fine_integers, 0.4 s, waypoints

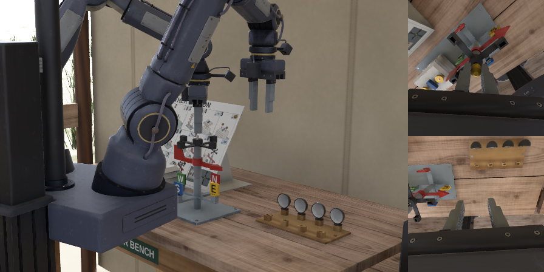R 401 -301 315, 0 0 -100, -20 -98 0, 40. L 411 -104 239, 0 0 -100, -86 -50 0, 17. Base. Camera -960 -997 533, 83 53 -19, 54 -84 0
40119,-30122,31549,-31213,3233,17,3969,41052,-10382,23929,-27218,15615,-53,1655,0,0,0

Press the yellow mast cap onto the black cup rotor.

40121,-30044,31576,-31229,3238,18,3970,41077,-10329,22970,-27273,15513,33,0,27,-27,-6
